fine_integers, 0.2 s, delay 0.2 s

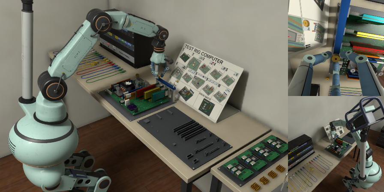R 547 -78 106, 0 0 -100, -93 36 0, 26, tips 0 -21 147, 18 10 147, -18 10 147. Base. Camera -409 -1246 891, 50 69 -52, 81 -59 0
54698,-7795,10640,-17731,25913,51,2599,0,-2120,14685,1803,1044,14676,-1815,1046,14676,0,0,0

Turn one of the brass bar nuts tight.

54706,-7809,10662,-17757,25884,39,1451,0,-1520,14685,1303,744,14676,-1315,746,14676,0,-23,0
